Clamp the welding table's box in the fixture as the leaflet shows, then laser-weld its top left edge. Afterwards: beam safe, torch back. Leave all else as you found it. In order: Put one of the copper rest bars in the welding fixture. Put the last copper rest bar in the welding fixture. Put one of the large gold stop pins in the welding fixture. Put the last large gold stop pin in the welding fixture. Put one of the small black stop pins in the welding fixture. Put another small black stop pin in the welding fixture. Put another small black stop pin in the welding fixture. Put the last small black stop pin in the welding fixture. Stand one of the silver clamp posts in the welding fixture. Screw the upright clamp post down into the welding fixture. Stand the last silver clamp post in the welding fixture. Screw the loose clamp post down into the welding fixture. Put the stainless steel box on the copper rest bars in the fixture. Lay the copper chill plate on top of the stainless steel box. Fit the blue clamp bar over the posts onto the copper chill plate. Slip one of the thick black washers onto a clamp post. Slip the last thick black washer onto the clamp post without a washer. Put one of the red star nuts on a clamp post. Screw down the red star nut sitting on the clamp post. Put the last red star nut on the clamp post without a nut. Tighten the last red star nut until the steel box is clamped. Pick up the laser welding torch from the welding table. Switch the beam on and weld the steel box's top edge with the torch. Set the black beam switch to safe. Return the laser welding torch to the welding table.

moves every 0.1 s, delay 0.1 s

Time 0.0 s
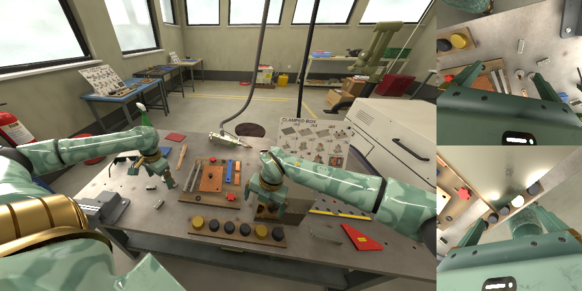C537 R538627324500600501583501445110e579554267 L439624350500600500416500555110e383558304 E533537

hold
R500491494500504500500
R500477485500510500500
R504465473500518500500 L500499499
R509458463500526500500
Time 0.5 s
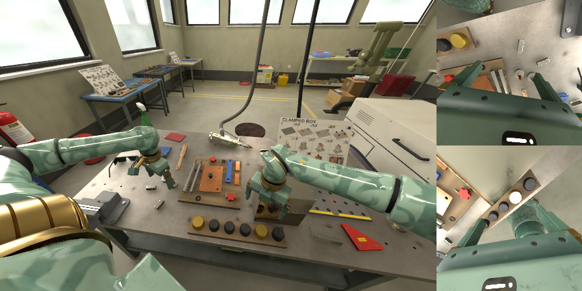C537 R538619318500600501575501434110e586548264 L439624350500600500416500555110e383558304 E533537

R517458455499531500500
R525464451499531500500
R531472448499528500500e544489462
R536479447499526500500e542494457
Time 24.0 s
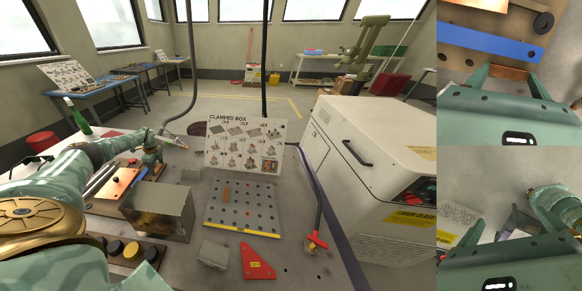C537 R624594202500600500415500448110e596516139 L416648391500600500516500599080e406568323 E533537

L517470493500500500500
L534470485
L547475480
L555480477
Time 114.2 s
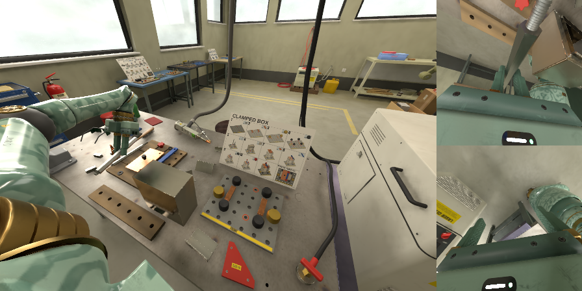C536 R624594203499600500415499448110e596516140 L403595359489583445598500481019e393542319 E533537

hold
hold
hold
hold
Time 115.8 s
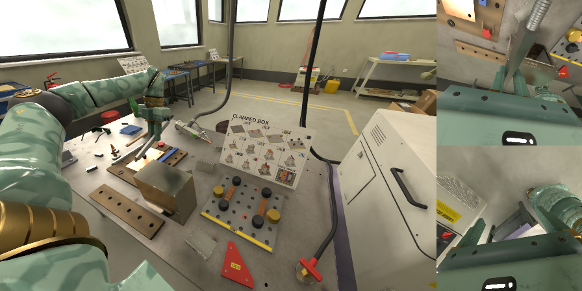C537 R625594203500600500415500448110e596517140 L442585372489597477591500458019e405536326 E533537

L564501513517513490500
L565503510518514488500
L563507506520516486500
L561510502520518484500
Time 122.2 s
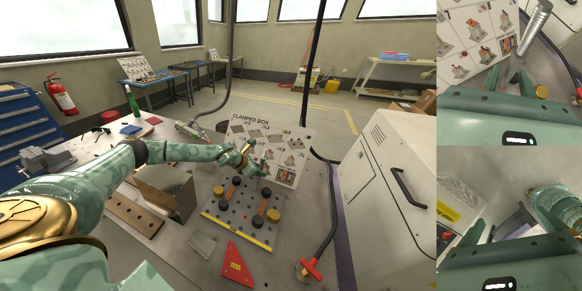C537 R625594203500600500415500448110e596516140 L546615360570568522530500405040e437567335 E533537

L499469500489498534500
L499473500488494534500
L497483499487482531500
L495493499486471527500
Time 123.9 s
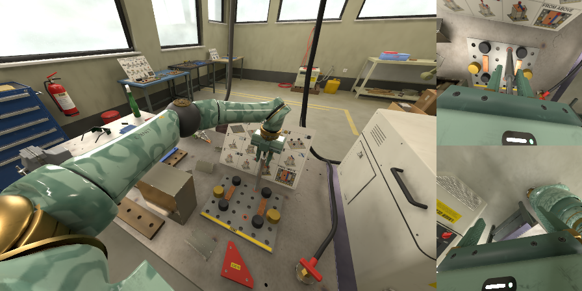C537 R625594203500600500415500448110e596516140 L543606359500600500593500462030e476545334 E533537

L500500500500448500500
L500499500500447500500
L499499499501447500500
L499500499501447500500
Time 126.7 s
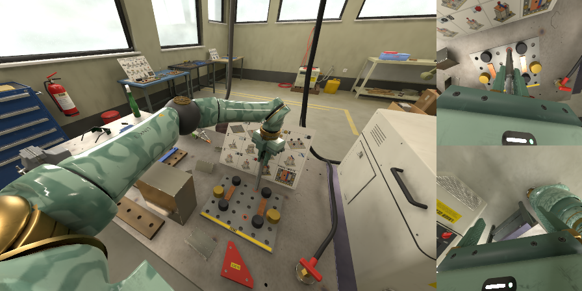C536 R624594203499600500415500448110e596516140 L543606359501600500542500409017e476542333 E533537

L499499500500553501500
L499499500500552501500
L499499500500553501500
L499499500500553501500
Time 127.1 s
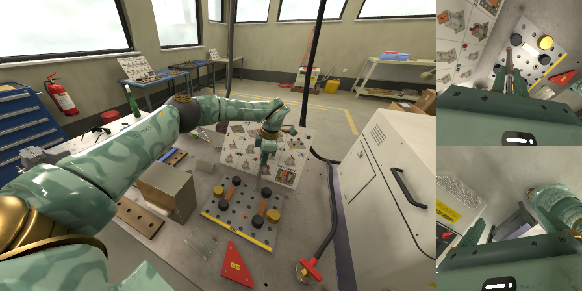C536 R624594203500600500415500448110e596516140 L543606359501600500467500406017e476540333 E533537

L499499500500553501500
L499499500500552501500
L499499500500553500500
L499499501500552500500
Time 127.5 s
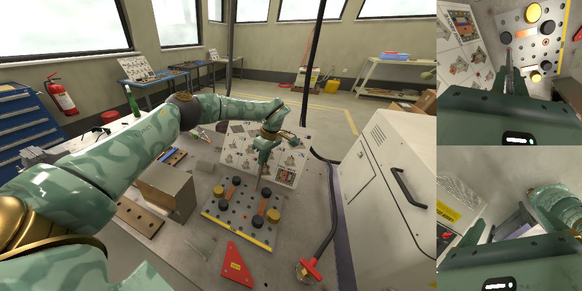C536 R625594203500600500415500448110e596516140 L543606359500600499410500457017e477539333 E533537

L499499501500552500500
L499499501500554500500
L499499501500550500500
L499499500501533500500
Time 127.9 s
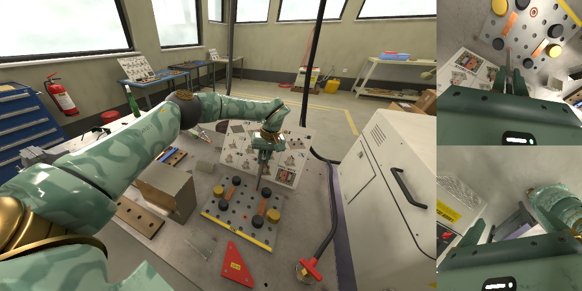C536 R625594203500600500415500448110e596516140 L543606359500600499405500532017e477538333 E533537

L499499500501512500517
L500499501500495500500
L500499500500483500500
L500500499500466500500
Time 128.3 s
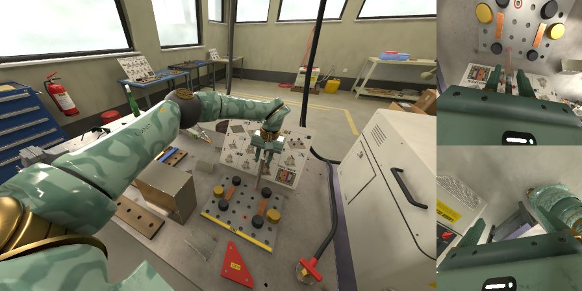C536 R625594203500600500415500448110e596516140 L543606359500600499410500544034e477538333 E533537

L500500500501452500500
L499500500501445500500e499507502
L499500499500445500500
L499500500500445500500
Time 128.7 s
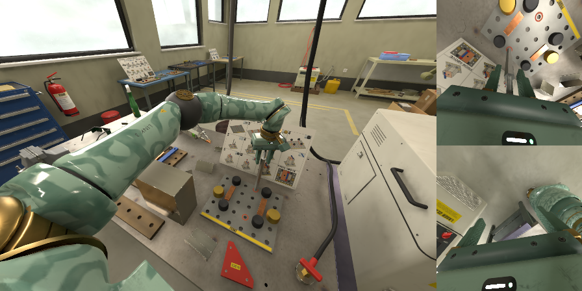C536 R625594203500600500415500448110e596516140 L543606359500600500403500476034e477540333 E533537

L500499500500444500500
L500499499500444500500
L500500499501444499500
L500500500501444500500
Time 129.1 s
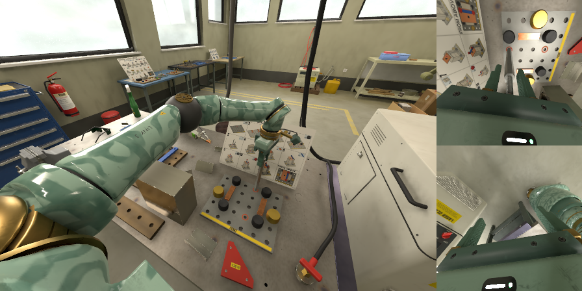C536 R624594203500600500415500448110e596516140 L543606359500600500451500413034e476541333 E533537

L500500500500445500500
L500499499500445500500
L500499500501444500500
L499499500501444500500
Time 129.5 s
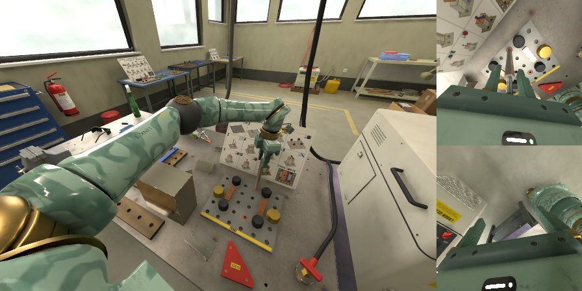C537 R624594203500600500415500448110e596516140 L543606359500600500530500404034e476542333 E533537

L500500500500444499500
L500500499500444499500
L499500500500448500500
L499499500500467500500
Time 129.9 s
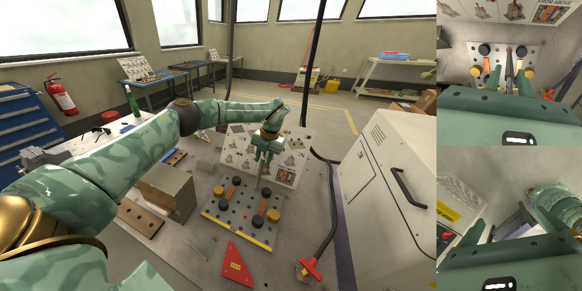C537 R625594203500600500415500448110e596516140 L543606359500600500590500456034e476544334 E533537

L500499500500487500500
L500500499
hold
L499500500500497500500
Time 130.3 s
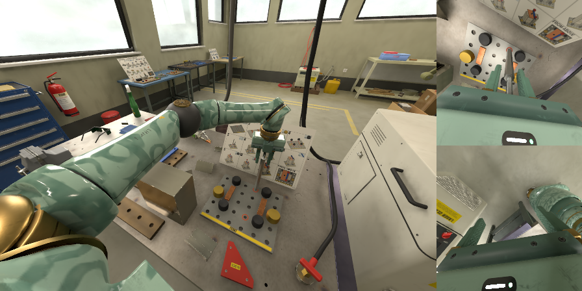C536 R625594203500600500415500448110e596516140 L543606359500600500597500475034e476544334 E533537

L499499500500478500500
L500499500500457500500
L500500499501446500500
L500500499501444500500
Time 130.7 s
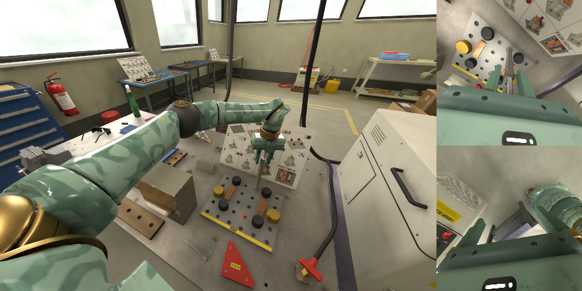C536 R625594203500600500415500448110e596516140 L543606359500600500599500516034e476546334 E533537

L499499500500444500500
L499499500500444500500
L499500500500444500500
L500500500500446500500
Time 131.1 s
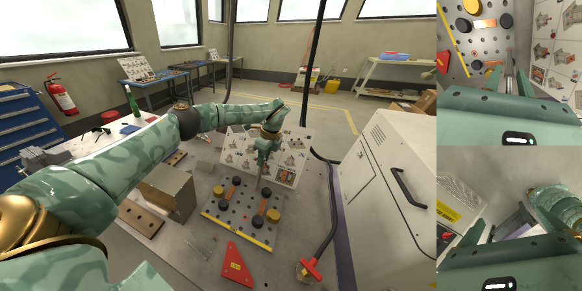C537 R625594203500600500415500448110e596516140 L543606359500600500555500583034e476548334 E533537

L500500500500457500500
L500499499500471500476e499507499
L500499499500484500500
L500500500500496500500
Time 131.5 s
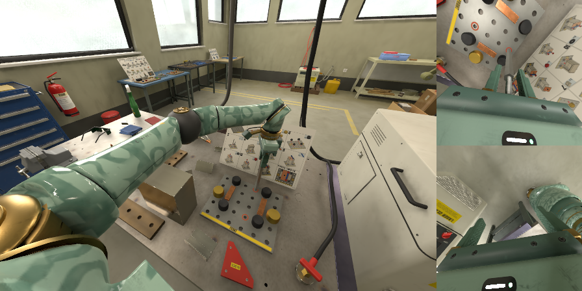C536 R625594203500600500415500448110e596516140 L543606359500600500503500600018e476550333 E533537

L500500500500519500500
L499500500500542500500
L499500500500553500493
L500500500500555500500
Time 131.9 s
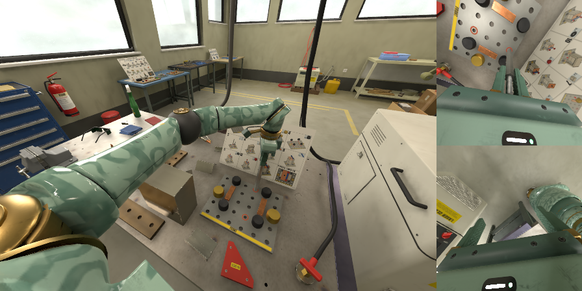C536 R625594203500600500415500448110e596516140 L543606359500600500539500592017e476549334 E533537

L500500500500555500500
L500500500500555500500
L499500500500555500500
L499500500500555500500
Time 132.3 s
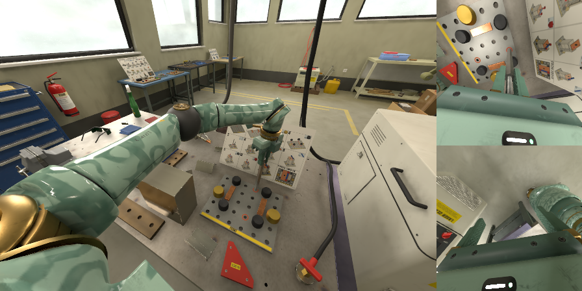C536 R625594203500600500415500448110e596516140 L543606359500600500593500536017e476546334 E533537

L500500500500555500500
L499500500500554500500
L499500500500555500500
L499500500500555500500
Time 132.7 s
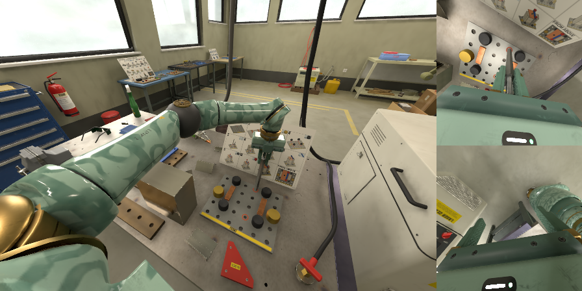C536 R625594203500600500415500448110e596516140 L543606359500600500591500457017e476544334 E533537

L499500500500555500500
L499500500500555500500
L499500500500555500500
L499500500500554500500
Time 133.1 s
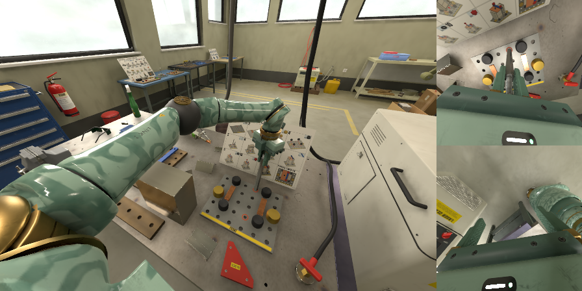C536 R625594203499600500415500448110e596516140 L543606359500600500532500405017e476542333 E533537

L499500500500555500500
L499500500500555500500
L499500500500556500500
L499500500500554500500
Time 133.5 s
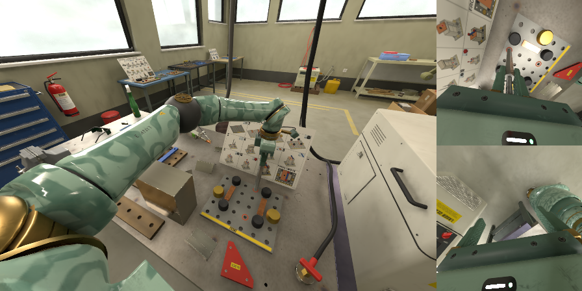C536 R625594203499600500415500448110e596516140 L543606359500600500454500411017e476540333 E533537

L499500500500555500500
L499500500500555500500
L499500500500555500500
L499500500500555500500
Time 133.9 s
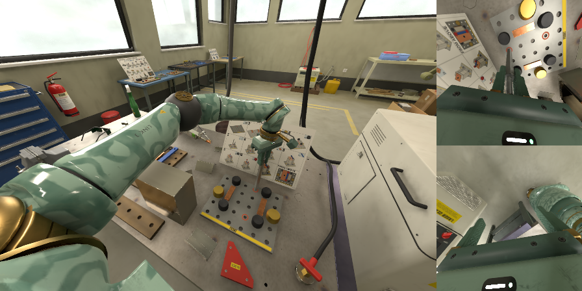C536 R625594203499600500415500448110e596516140 L543606359500600500404500472017e477539333 E533537

L499500500500554501500
L499500500500551501500
L499500500500534500500
L499500500500513500517
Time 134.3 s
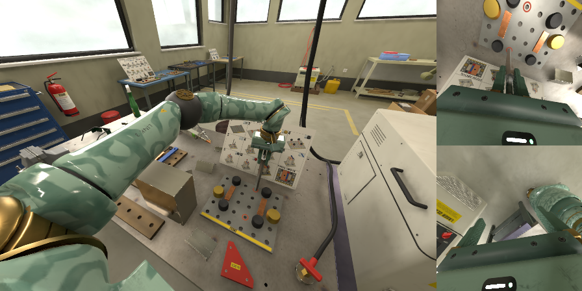C536 R625594203500600500415500448110e596516140 L543606359500600500411500545017e477538333 E533537

L499500500500496500500
L500499500500487500500
L500499500500489500500
hold
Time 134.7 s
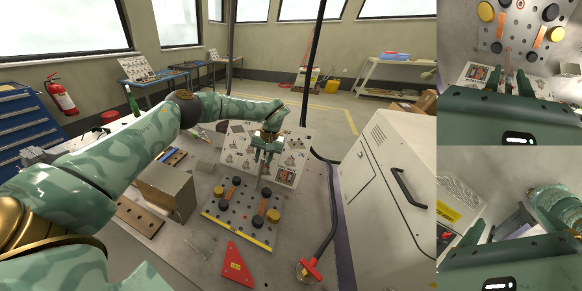C537 R625594203500600500415500448110e596516140 L543606359500600500408500539034e477538333 E533537

hold
L500499500500477500500
L500499500500455500500
L500500499500445500500
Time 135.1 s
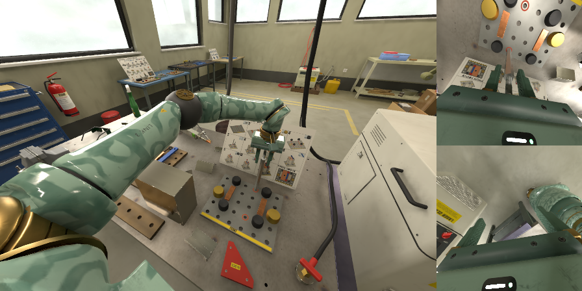C537 R625594203500600500415500448110e596516140 L543606359500600500401500517034e477538333 E533537

L499500499500444500500e498507502
L499500500501444500500
L500500500501444500500
L500499499500444500500
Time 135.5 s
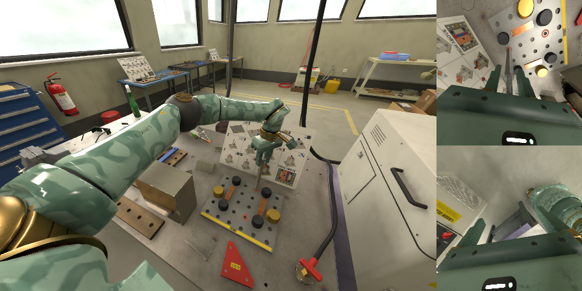C537 R625594203500600500415500448110e596516140 L543606359500600500420500439034e477540333 E533537

L500500499500444500500
L500500500500444500500
L500500500501445500500
L499499500501444500500
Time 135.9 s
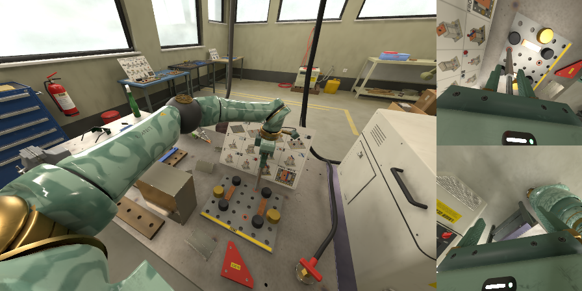C537 R625594203500600500415500448110e596516140 L543606359500600500489500401034e477542333 E533537

L499499500501444499500
L500499500500444499500
L500500499500444500500
L500500499500444500500
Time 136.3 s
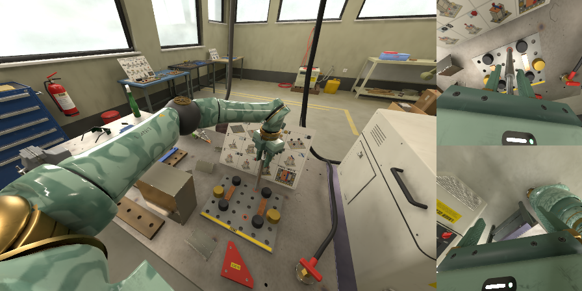C537 R625594203500600500415500448110e596516140 L543606359500600500565500424034e476543333 E533537

L500500500500444500500
L499499500500444500500
L499500499500444500500
L500500500501444500500
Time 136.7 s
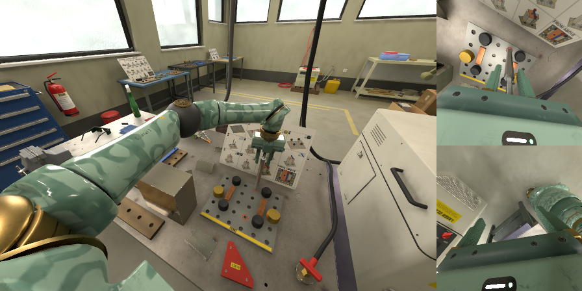C537 R625594203500600500415500448110e596516140 L543606359500600500600500496034e476545334 E533537

L500500500501444500500
L500499499500444500500
L499499500500445500500
L499500500500444500500
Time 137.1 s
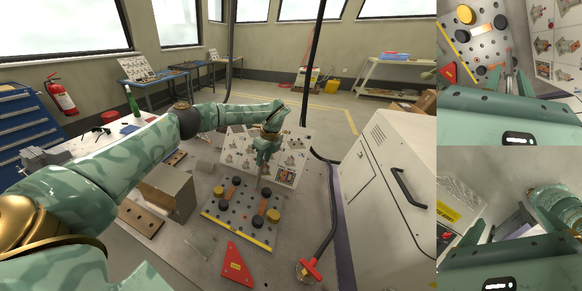C536 R625594203500600500415500448110e596516140 L543606359500600500571500570034e476547334 E533537

L500500499500446500500
L500499500500458500500e499508499
L500499500500471500476
L499500500500483500500
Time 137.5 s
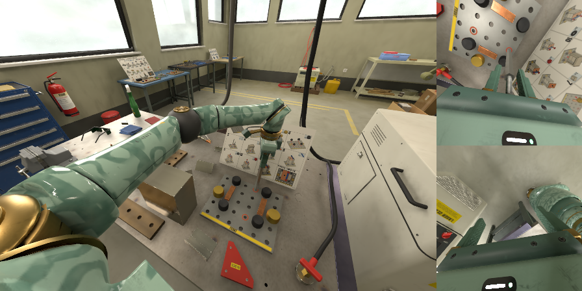C536 R625594203500600500415500448110e596516140 L543606359500600500510500599029e476550333 E533537

L500500500501496500500
L500500500500520500500
L500500500500542500492
L500500500500553500500
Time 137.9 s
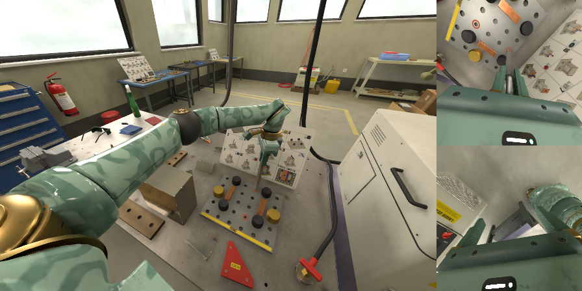C536 R625594203500600500415500448110e596516140 L543606359500600500520500598017e476549334 E533537

L500500500500555500500
L500500500500555500500
L500500500500554500500
L500500500500554500500
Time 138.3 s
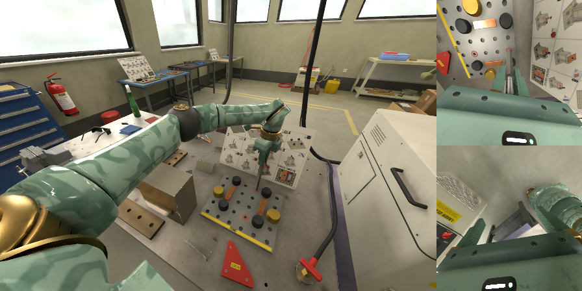C536 R625594203500600500415500448110e596516140 L543606359500600500584500554017e476546334 E533537

L499500500500555500500
L499500500500555500500
L499500500500555500500
L499500500500555501500
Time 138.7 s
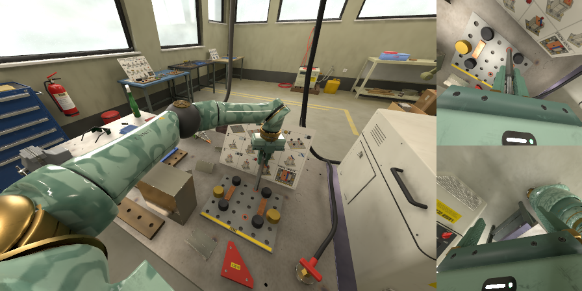C536 R624594203499600500415500448110e596516140 L543606359500600500597500476017e476544334 E533537

L499500500500555501500
L499500500500555501500
L499500500500555501500
L499500500500555501500
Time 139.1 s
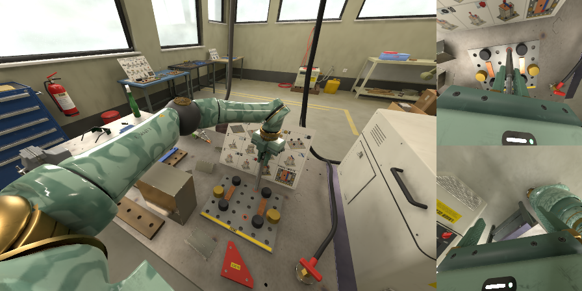C536 R624594203499600500415500448110e596516140 L543606359501600500550500414017e476542333 E533537

L499500500500555501500
L499500500500556501500
L499500500500555501500
L499500500500555501500
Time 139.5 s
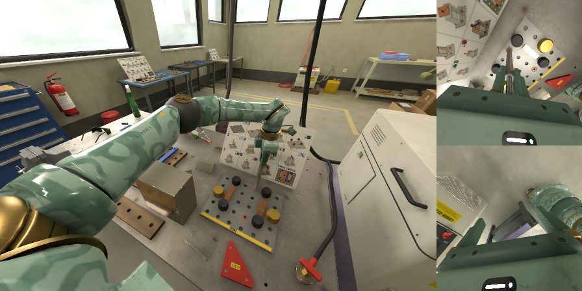C536 R625594203500600500415500448110e596516140 L543606359501600500473500404017e476541333 E533537

L499500500500552501500
L499500500500533501500
hold
hold
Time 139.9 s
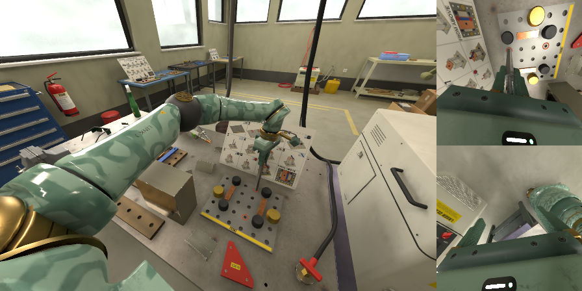C536 R625594203500600500415500448110e596516140 L544606359500600500423500436017e477540333 E533537

hold
L499500500500522500500
L499500500500545500500
L499500501500555501500
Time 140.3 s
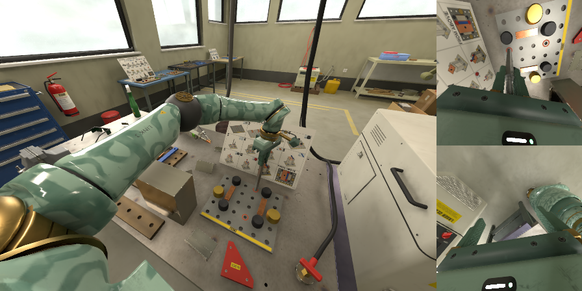C536 R625594203500600500415500448110e596516140 L543606359500600500412500453017e477539333 E533537

L499500501500555500500
L499500500500555500500
L499500501500551500500
L499500501500533500500
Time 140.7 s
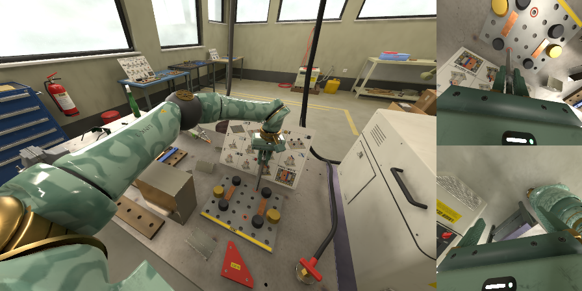C536 R624594203499600500415500448110e596516140 L543607359500600499405500531017e477538333 E533537

L499500500501513500517
L500500500501496500500
L500500501500483500500
L500499500500466500500
